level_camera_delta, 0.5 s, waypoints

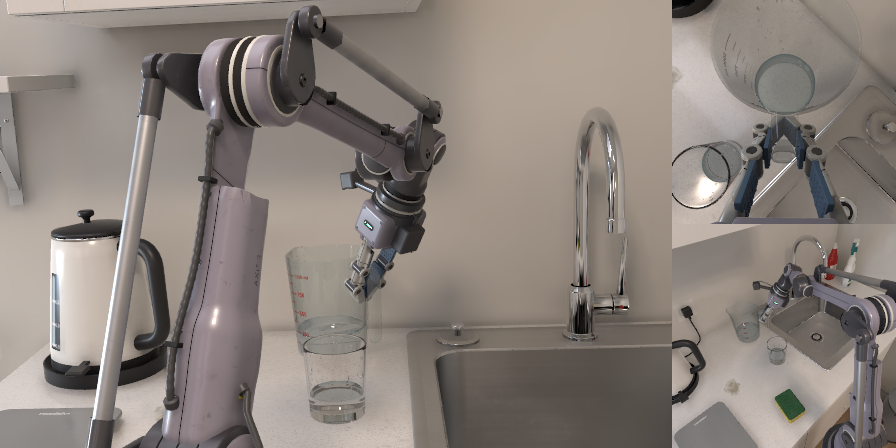R 22 303 1105, -33 87 37, 75 0 66, 14. Camera 430, -1 19 98, 100 5 0

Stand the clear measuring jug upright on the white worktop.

R481526519502501502486
